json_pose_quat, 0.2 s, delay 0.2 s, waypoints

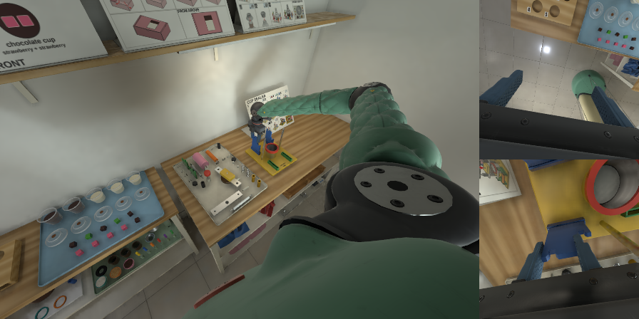R 726 -645 122, 1 0 -100, -100 0 -1, 46. L 625 634 594, 0 0 -100, 0 -100 0, 110. Base. Head -38 47. Camera 124 -48 830, 54 -42 -73, -61 -79 0
{"right": {"position": [0.726, -0.645, 0.122], "rotation": [0.003, -0.706, 0.708, -0.001], "gripper": 0.046}, "left": {"position": [0.625, 0.634, 0.594], "rotation": [0.000, 1.000, 0.000, -0.001], "gripper": 0.110}, "base": [0.000, 0.000, 0.000], "head": [-0.656, 0.819]}

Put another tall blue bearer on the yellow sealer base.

{"right": {"position": [0.726, -0.645, 0.110], "rotation": [0.001, -0.706, 0.708, 0.000], "gripper": 0.036}, "left": {"position": [0.625, 0.635, 0.594], "rotation": [0.001, 1.000, 0.000, 0.000]}, "head": [-0.654, 0.818]}
